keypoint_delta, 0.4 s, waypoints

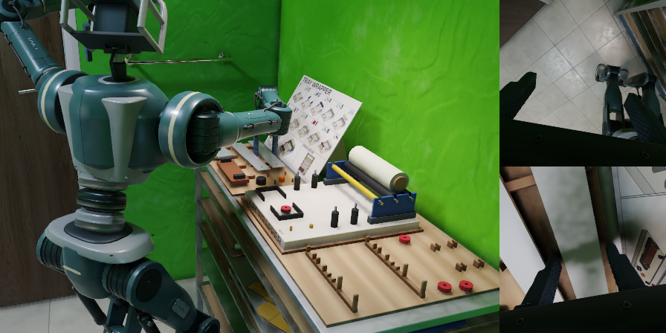R 72 613 1668, 0 100 0, 95 0 31, 56. L -498 312 1720, 0 100 0, 86 0 -52, 110. Base. Camera 640, 1 37 93, 100 -3 0

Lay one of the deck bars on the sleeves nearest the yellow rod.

R500500500523500507477500493 L500500500 B500500500
